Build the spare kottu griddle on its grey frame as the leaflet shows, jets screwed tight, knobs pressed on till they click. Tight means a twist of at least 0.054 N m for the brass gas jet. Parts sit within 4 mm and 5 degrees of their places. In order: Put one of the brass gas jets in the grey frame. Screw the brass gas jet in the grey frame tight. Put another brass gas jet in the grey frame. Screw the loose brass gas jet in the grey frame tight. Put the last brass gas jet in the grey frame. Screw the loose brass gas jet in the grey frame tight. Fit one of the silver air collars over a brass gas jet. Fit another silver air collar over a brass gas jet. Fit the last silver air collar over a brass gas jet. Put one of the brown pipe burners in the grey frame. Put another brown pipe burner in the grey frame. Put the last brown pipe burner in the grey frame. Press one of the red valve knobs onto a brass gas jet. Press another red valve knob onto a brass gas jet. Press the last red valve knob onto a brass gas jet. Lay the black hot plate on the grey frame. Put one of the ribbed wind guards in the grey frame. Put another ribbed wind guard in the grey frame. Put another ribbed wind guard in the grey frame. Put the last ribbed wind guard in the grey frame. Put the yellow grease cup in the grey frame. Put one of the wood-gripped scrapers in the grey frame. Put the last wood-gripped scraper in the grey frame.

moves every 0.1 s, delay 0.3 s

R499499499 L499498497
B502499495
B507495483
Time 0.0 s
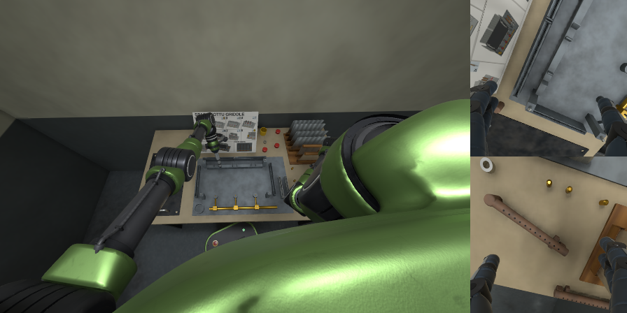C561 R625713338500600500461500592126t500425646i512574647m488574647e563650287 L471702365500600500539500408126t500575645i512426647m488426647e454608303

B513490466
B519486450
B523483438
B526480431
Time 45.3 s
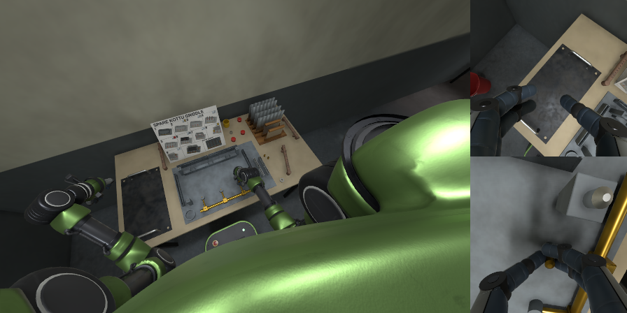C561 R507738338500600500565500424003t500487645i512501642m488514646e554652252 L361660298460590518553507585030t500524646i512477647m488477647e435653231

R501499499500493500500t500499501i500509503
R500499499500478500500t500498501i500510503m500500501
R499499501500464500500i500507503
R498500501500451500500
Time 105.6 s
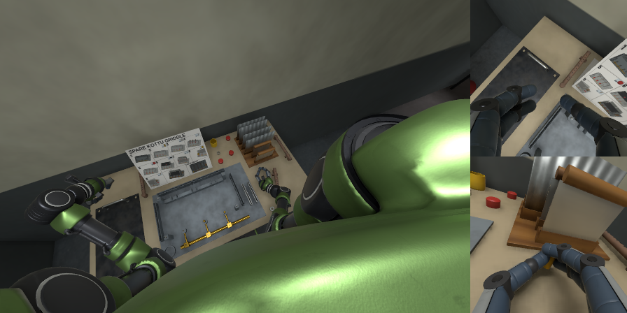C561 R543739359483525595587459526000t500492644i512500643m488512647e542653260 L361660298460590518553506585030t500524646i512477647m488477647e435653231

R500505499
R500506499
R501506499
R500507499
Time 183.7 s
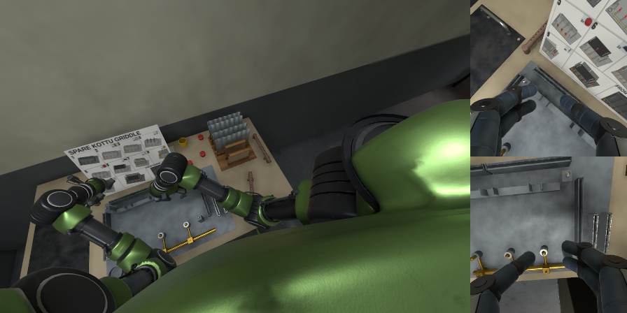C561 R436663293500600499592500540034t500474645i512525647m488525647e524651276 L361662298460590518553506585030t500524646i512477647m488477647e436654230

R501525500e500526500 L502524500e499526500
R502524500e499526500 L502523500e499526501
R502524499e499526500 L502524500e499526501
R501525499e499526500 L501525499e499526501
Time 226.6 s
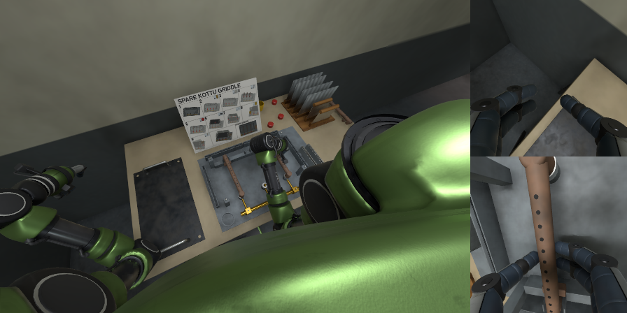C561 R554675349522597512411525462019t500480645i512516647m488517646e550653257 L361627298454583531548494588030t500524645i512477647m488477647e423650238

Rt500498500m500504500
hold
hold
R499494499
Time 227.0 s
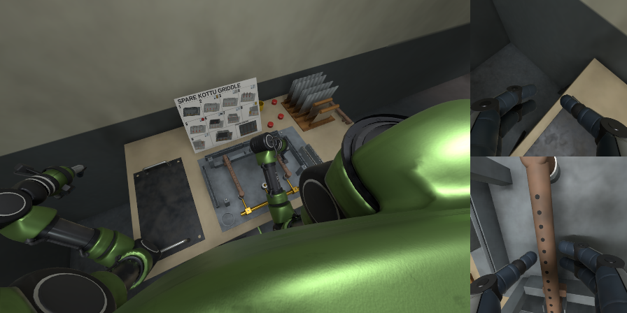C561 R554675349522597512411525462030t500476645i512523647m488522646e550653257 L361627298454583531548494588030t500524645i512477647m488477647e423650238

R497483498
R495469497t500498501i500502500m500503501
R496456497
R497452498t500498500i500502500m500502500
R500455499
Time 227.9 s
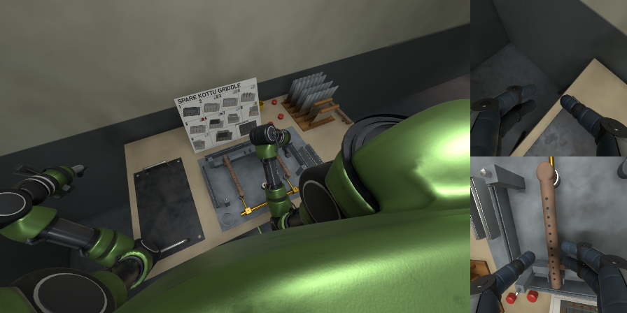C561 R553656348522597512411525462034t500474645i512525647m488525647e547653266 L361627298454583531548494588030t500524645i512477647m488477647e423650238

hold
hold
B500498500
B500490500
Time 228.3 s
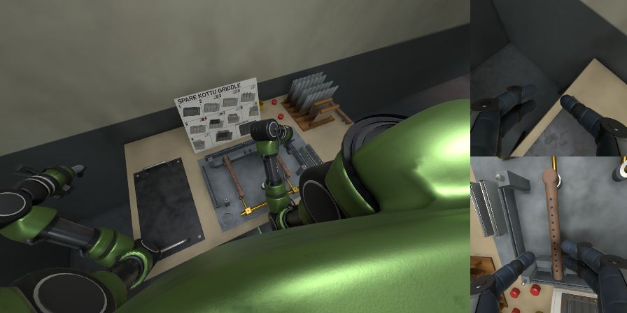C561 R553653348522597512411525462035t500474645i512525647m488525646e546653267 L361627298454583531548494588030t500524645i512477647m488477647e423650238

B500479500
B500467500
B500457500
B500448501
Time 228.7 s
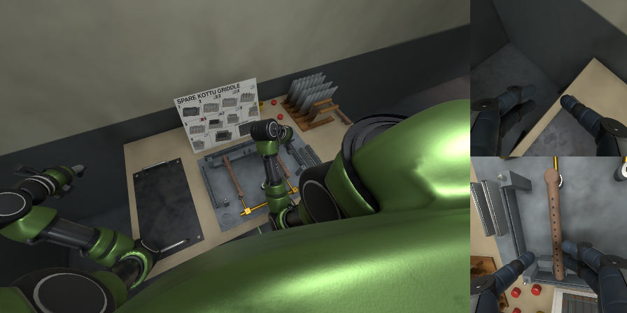C561 R554653348523597512411526462035t500474645i512525647m488525646e548654268 L362627298454583531548494588030t500524645i512477647m488477647e425650239

B501441501
B501436501
B500432500
B500430500
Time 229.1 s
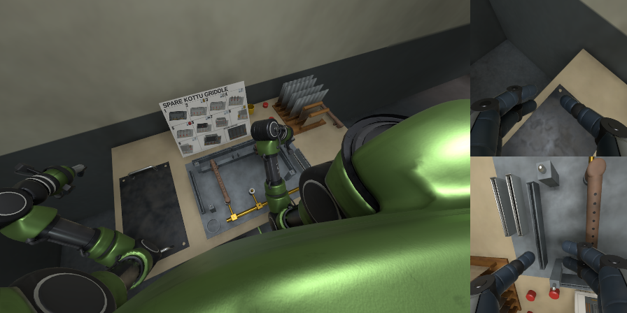C561 R553653348522597512411525462035t500474645i512525647m488525646e547653268 L361627298454583531548494588030t500524645i512477647m488477647e423650238

B500429500
B500431501
B500436501
B501442501
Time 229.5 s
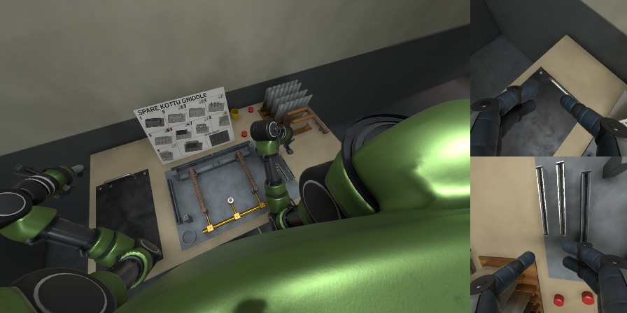C561 R553653348522597512411525462035t500474645i512525647m488525646e546653267 L361627298454583531548494588030t500524645i512477647m488477647e423650238

B501449500
B500458500
B500469500
B500479500
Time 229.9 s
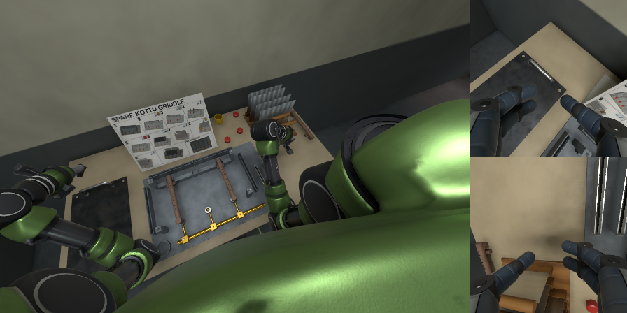C561 R552654348522597512411525462035t500473645i512525647m488525646e546653267 L360626297453583531548494588030t500524645i512477647m488477647e422650237

hold
hold
hold
hold
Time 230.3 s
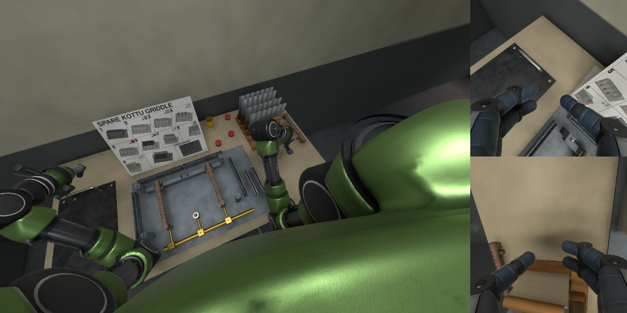C561 R552654348522597512411525462035t500473645i512525647m488525646e545653267 L360626297453583531548494588030t500524645i512477647m488477647e421650237

hold
hold
hold
hold
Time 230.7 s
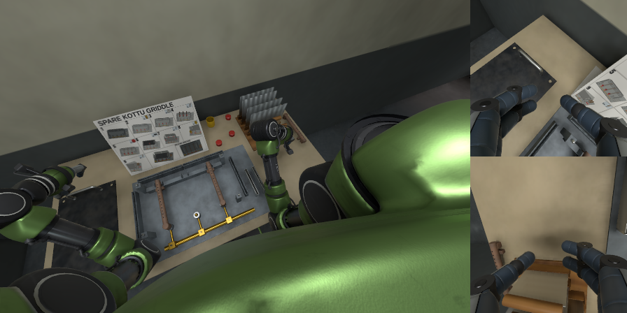C561 R553653348522597512411525462035t500473645i512525647m488525646e547653268 L361627298454583531548494588030t500524645i512477647m488477647e423650238

hold
R511502512500500501500
R523505526499500502500
R539507543497501506500
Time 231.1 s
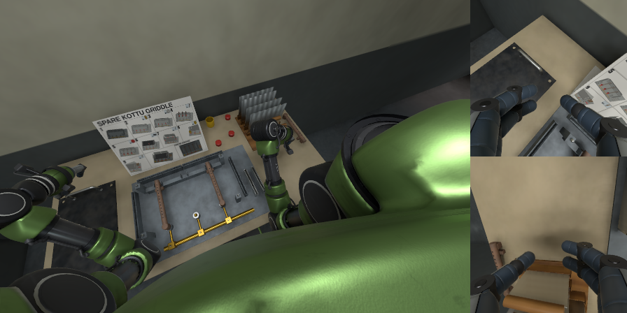C561 R553653348522597512411525462035t500473645i512525647m488525646e546653267 L361627298454583531548494588030t500524645i512477647m488477647e423650238

R549507554495501509500
R555505560494501512500
R557504563494501513500
R555505564495501512500
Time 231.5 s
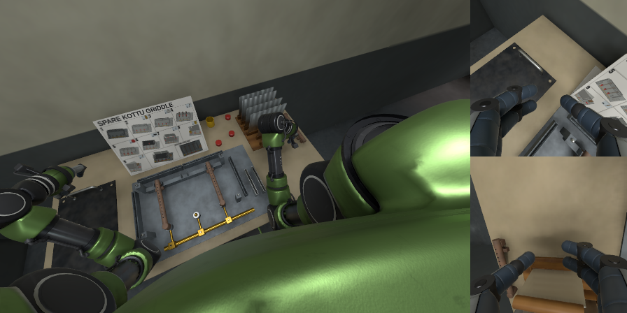C561 R563656360517598508409518462035t500474645i512525647m488525646e545653278 L361627298454583531548494588030t500524645i512477647m488477647e423650238

R552509566496501510500
R542520566
R532530564
R519536552
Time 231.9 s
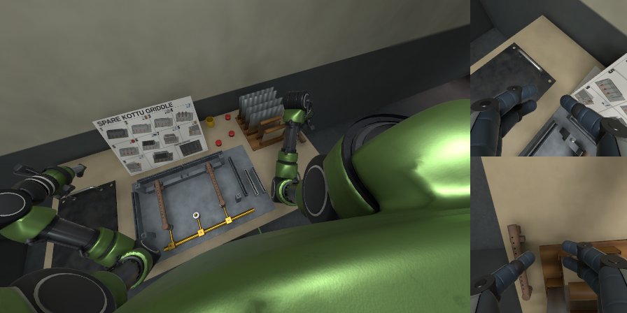C561 R581658381502600501407502462035t500473645i512525647m488525646e552647301 L361627297454583531548494588030t500524645i512477647m488477647e423650237

R510534538
R504524521
hold
hold
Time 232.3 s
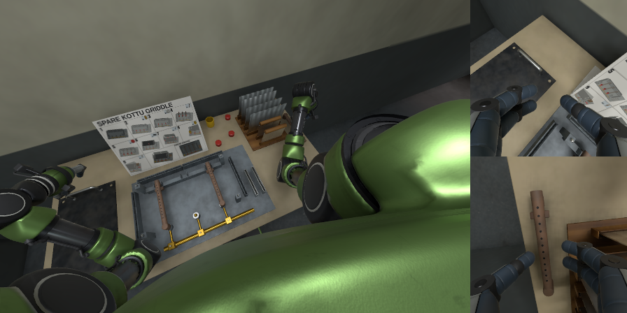C561 R589669400500600499407499462035t500473645i512525647m488525646e556641314 L361626297454583531548494588030t500524645i512477647m488477647e422650237

hold
hold
hold
hold
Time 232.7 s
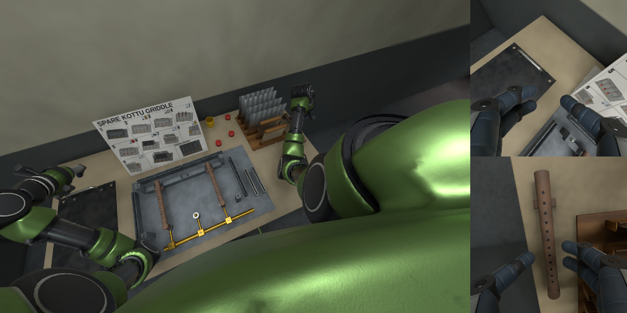C561 R590672403500600500407500462035t500473645i512525647m488525646e556640315 L361626297454583531548494588030t500524645i512477647m488477647e423650237

R500511499
R500522500499500501500t500504500i500495500m500496500
R500532499t500505500i500494500m500495500
R500530500
R500522499t500505500i500494500m500495500
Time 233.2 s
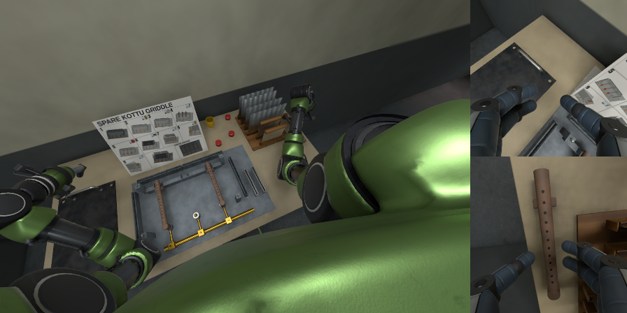C561 R589675403500600500407500462034t500474645i512525647m488525646e556640314 L361627297454583531548494588030t500524645i512477647m488477647e423650237

Rt500505500i500494500m500495500
Ri500494500
Rt500505500i500494500m500495500
Rt500499500i500499499m500495500
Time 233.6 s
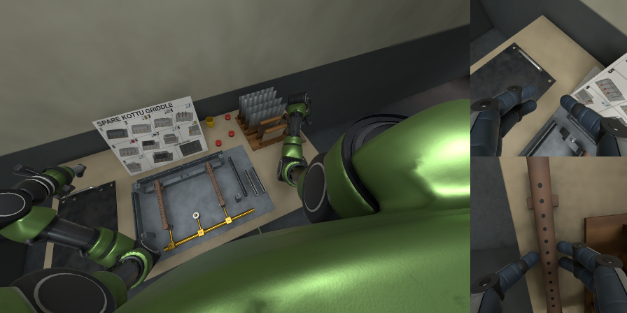C561 R589684403499600499407499462021t500480645i512518647m488519646e556641313 L361626297454583531548494588030t500524645i512477647m488477647e422650237

Rt500501500i500497499m500499500
Rt500511496i500490496m500493497
R500497499t500521490i500483493m500486494
R500485499501501500500t500527486i500478490m500481491
R499470499501504500500t500525487
R496449500501510500500m500481491
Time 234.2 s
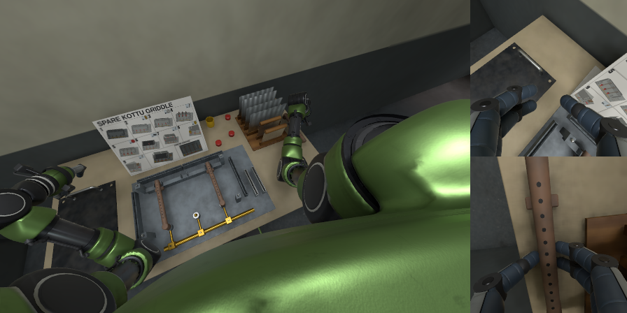C561 R589684403499600499407499462016t500482645i512515647m488516646e556641313 L361626297454583531548494588030t500524645i512477647m488477647e423650237

R492434499500516500500t500523489i500478490
R485424500500520500500
R477423499501523499500
R465427498506521496500
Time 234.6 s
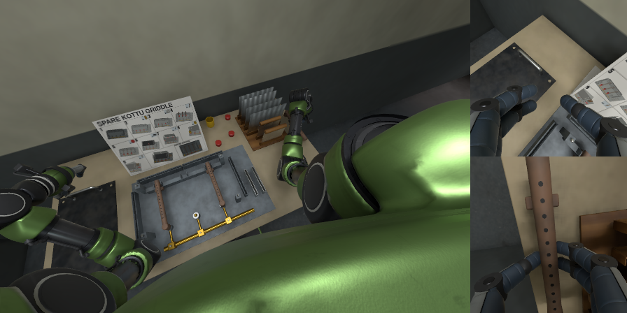C561 R589673403499600500405499469014t500484644i512515647m488515646e556639316 L361626297454583531548494588030t500524645i512477647m488477647e422650237

R454433495513517492500
R443443491520512488500
R434453488525509487500
R427465485528507488500
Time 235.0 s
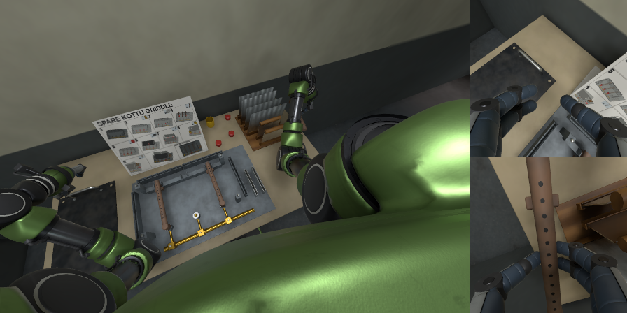C561 R581649403502600504400503493014t500484644i512515647m488515646e552634324 L361626297453583531548494588030t500524645i512477647m488477647e422650237

R424476482529506491500
R423486478530506496500
R424494475532505503500
R428500472534505513500
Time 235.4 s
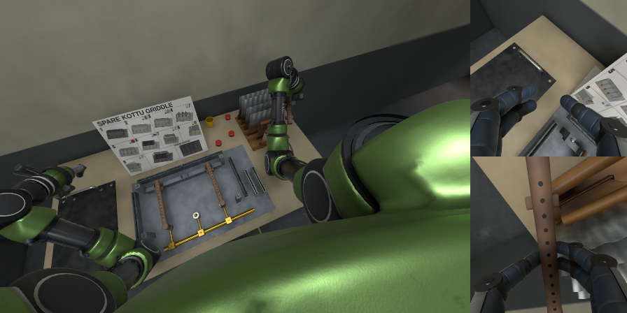C561 R559633400518593532402517507014t500484644i512515647m488515646e538640315 L361626297454583531548494588030t500524645i512477647m488477647e423650237

R433505471535504523500
R445507472533504534500
R456508476529503541500
R468507480522504546500
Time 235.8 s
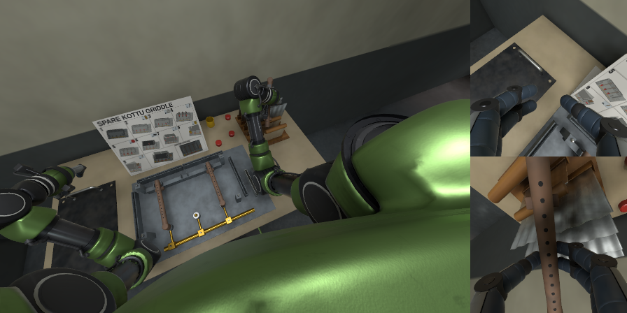C561 R533631393517575564402507518014t500484644i512515647m488515646e533647298 L361627297454583531548494588030t500524645i512477647m488477647e423650237

R475507484516506548500
R480505487509508550500
R483505488504509550500
R485503489499510550500
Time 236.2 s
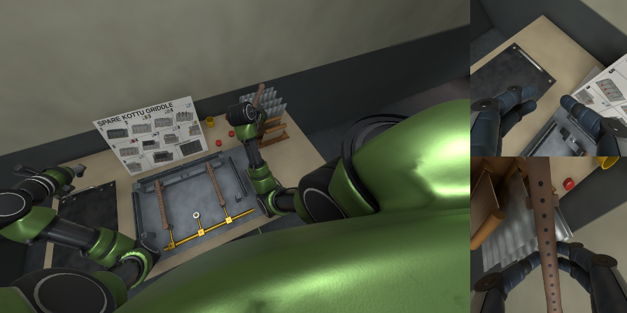C561 R517633386491552585412457517014t500484644i512515647m488515646e539652282 L361627297454583531548494588030t500524645i512477647m488477647e423650238

R487504490495511549500
R488503491490511548500
R488502491486512547500
R488502491482512546500
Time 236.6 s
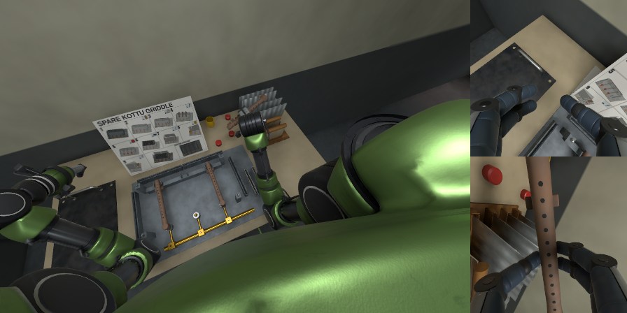C561 R511635382475537589452415522014t500484644i512515647m488515646e544653274 L361627298454583531548494588030t500524645i512477647m488477647e423650238

R488502491478512545500
R487502491475511543500
R486502490471510540500
R485502489467509537500
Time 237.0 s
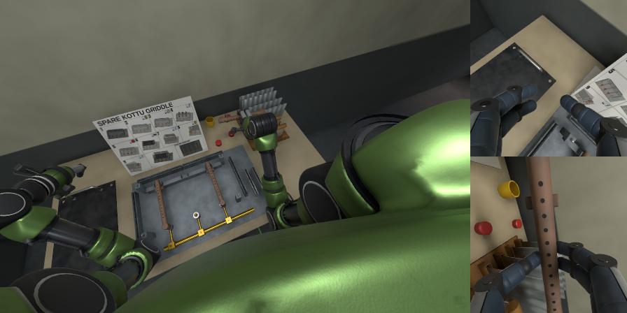C561 R506636379469536588507409540014t500484644i512515647m488515646e545653273 L361627298454583531548494588030t500524645i512477647m488477647e423650238

R483503487463509533500
R478504484460508529500
R473507479456506524500
R464510470454505516500
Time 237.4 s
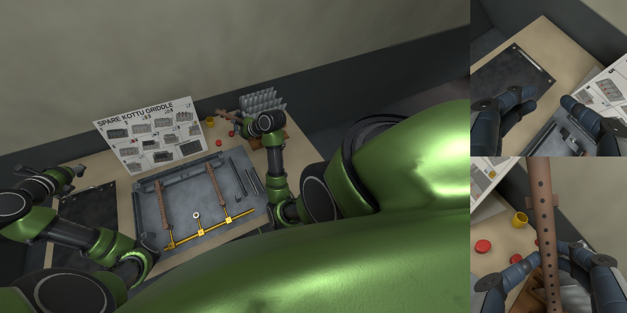C561 R501637375459549577550441564014t500484644i512515647m488515646e545653278 L361627298454583531548494588030t500524645i512477647m488477647e423650238

R456513462453504508500t500522490m500480491
R450516453458503498500
R448518448464503491500
R448519444471503484500
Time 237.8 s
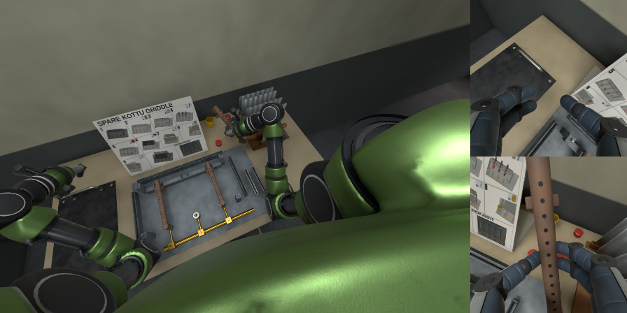C561 R490641367449570550565493576014t500484644i512515647m488515646e543652285 L361627297454583531548494588030t500524645i512477647m488477647e423650237

R450520441477504480500
R453521439482504477500
R455522437486505476500
R458523435489507475500
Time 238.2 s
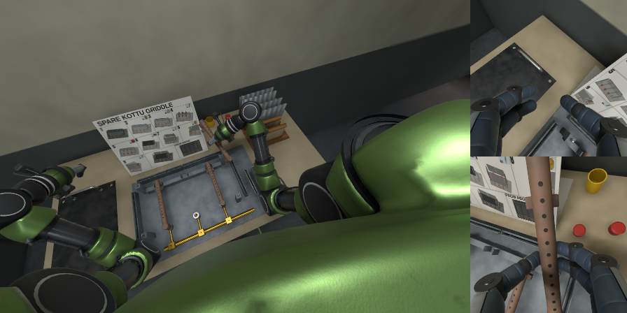C561 R473648349461590518569516570014t500484644i512515647m488515646e536651287 L361627297454583531548494588030t500524645i512477647m488477647e423650237

R461524434491510476500
R466525432494515484500
R471525434497519492500
R479525443499520499500
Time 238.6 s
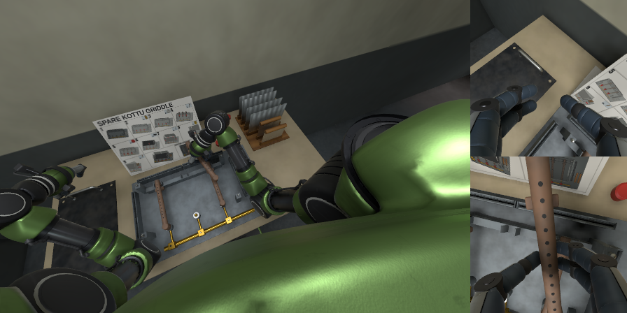C561 R458657327490599504577506563014t500484644i512515647m488515646e528650285 L361627297454583531548494588030t500524645i512477647m488477647e423650237

R487521457500517501500
R494514476
R498506490500505501500
hold
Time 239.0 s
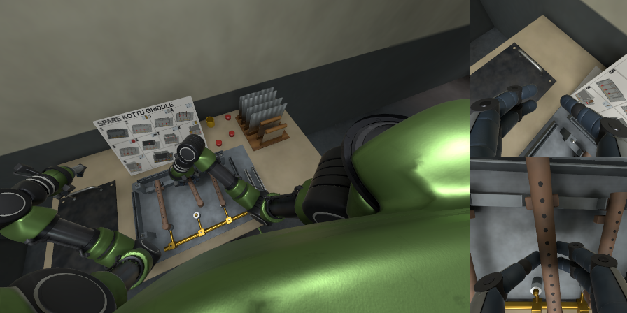C561 R449666306502600501589498545014t500484644i512515647m488515646e531652276 L361627298454583531548494588030t500524645i512477647m488477647e423650238

hold
R501499499500500501500
hold
hold
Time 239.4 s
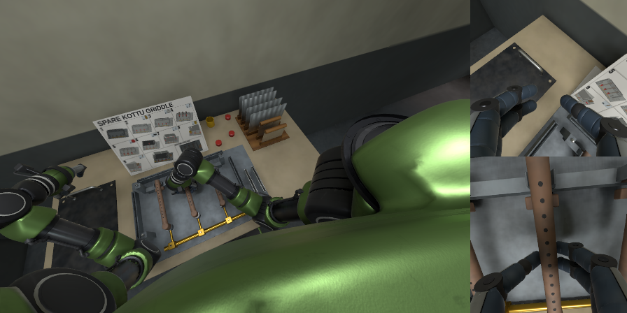C561 R447668302501600500592499539014t500484644i512515647m488515646e532652275 L361627298454583531548494588030t500524645i512477647m488477647e423650238

R501503501
R501507502499501501500
R501511502
R501512501
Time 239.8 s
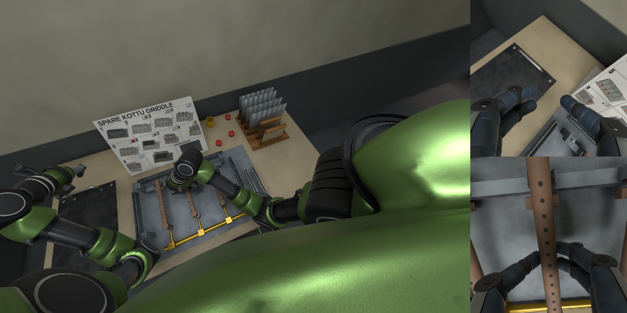C561 R447668302500600500592500539014t500484644i512515647m488515646e532652275 L361627298454583531548494588030t500524645i512477647m488477647e423650238

R502513500
R501512499
R501508499
hold
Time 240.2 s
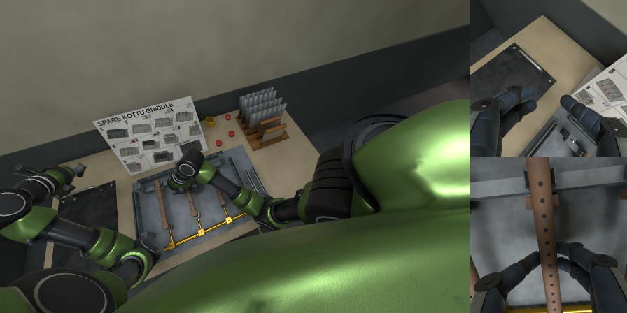C561 R447672302500600499592501538014t500484644i512515647m488515646e534652274 L361627298454583531548494588030t500524645i512477647m488477647e423650238

hold
R501499500
hold
hold
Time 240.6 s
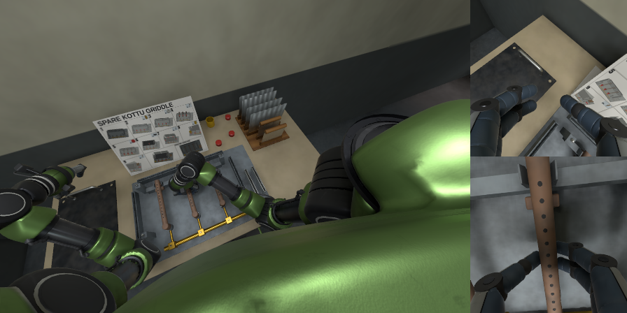C561 R447675302500600500592501538013t500484644i512515646m488515646e535653274 L361627298454583531548494588030t500524645i512477647m488477647e423650238

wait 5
Rt500521491
Rt500510496i500489496m500490496
Rt500499500i500500501m500500501
Rt500499500i500502500m500502500
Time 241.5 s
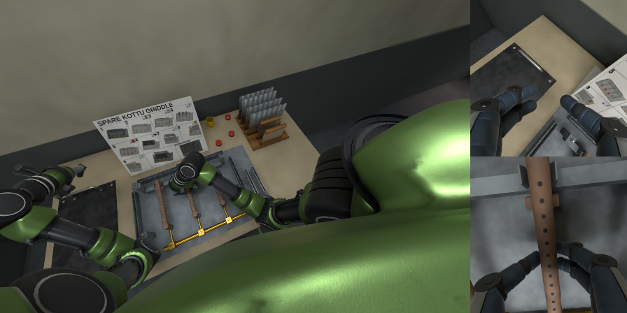C561 R447675302500600500592501538014t500484644i512515646m488515646e535653274 L361627298454583531548494588030t500524645i512477647m488477647e423650238

Rt500498500i500503500m500503500
Rt500498499i500504499m500504499
Rt500495500i500507500m500506500
Rt500494501i500506500
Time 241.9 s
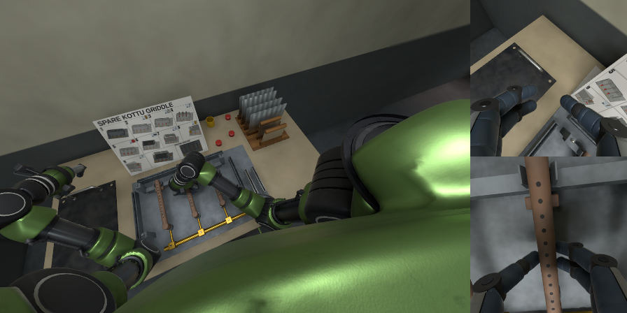C561 R447675302500600500592501538018t500481645i512516647m488517646e535653274 L361627298454583531548494588030t500524645i512477647m488477647e423650238

Rt500497501
hold
hold
R501492499t500499500
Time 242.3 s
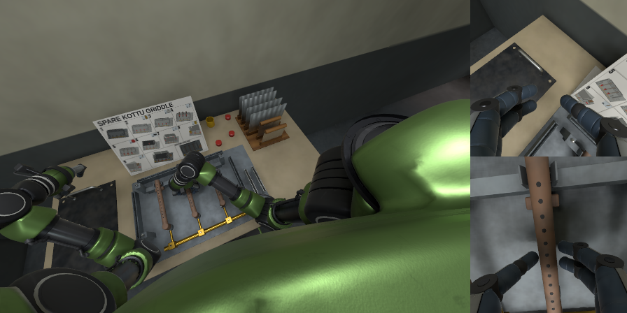C561 R447675302500600500592501538029t500476645i512522647m488522646e535653274 L361627298454583531548494588030t500524645i512477647m488477647e423650238

R502480500i500501500m500502500
R504465507500502500500t500492500i500508500m500508500
R507456518500506500500
R513455535500510499500i500506500
R518460552500513499500
